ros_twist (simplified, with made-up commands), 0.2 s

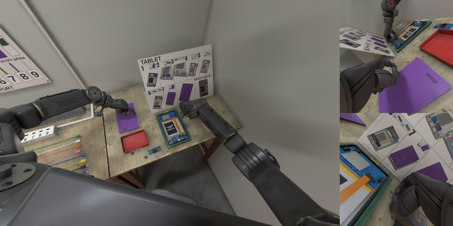R 594 45 -3, 4 3 -100, 81 58 5, 0, tips 15 30 90, 15 48 91, 6 37 58, -8 34 52, -17 34 47. L 475 351 41, -2 -2 -100, -56 83 0, 0, tips 27 -65 80, 24 -92 102, 4 -34 54, -8 -32 50, -19 -31 46. Base. Head 13 54. Camera 124 18 641, 57 13 -81, 22 -97 0

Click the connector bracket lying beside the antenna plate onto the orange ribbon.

right_twist: {linear: {x: -0.002, y: 0.001, z: 0.007}, angular: {x: 0.00, y: 0.00, z: 0.00}}
right_gripper: {position: 0.001}
right_thumb: {thumb_x: 0.000, thumb_y: 0.000, thumb_z: 0.000}
right_index: {index_x: 0.000, index_y: 0.000, index_z: 0.000}
right_middle: {middle_x: 0.000, middle_y: 0.000, middle_z: -0.006}
right_ring: {ring_x: 0.000, ring_y: 0.000, ring_z: -0.006}
right_little: {little_x: -0.002, little_y: -0.001, little_z: -0.008}
left_twist: {linear: {x: 0.000, y: 0.000, z: 0.000}, angular: {x: 0.00, y: 0.00, z: 0.00}}
left_gripper: {position: 0.000}
left_thumb: {thumb_x: 0.000, thumb_y: 0.000, thumb_z: 0.000}
left_index: {index_x: 0.000, index_y: 0.000, index_z: 0.000}
left_middle: {middle_x: 0.000, middle_y: 0.000, middle_z: 0.000}
left_ring: {ring_x: 0.000, ring_y: 0.000, ring_z: 0.000}
left_little: {little_x: 0.000, little_y: 0.000, little_z: 0.000}
cmd_vel: {linear: {x: 0.000, y: 0.000}, angular: {z: 0.00}}
head: {pan: 0.00, tilt: 0.00}
